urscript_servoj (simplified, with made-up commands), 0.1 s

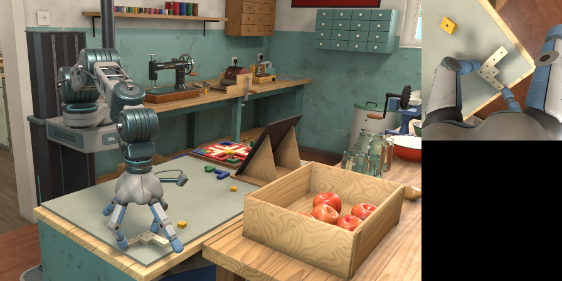R joints 50 -30 64 52 0 64 70, 661 -304 31, 0 0 -100, 0 -100 0, 73, tips 0 -45 158, 124 0 138, 0 47 157, -124 0 138. Torso joints 590. Base. Camera 1312 -853 507, -61 74 -28, 77 64 3
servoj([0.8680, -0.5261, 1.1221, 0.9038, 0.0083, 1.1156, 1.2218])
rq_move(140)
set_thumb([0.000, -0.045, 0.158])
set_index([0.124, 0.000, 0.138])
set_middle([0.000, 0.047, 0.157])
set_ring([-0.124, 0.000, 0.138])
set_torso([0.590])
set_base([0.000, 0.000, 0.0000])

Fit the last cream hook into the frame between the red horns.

rq_move(166)
set_thumb([0.000, -0.042, 0.157])
set_index([0.123, 0.000, 0.139])
set_middle([0.000, 0.041, 0.156])
set_ring([-0.123, 0.000, 0.139])
set_base([0.000, 0.000, -0.0005])
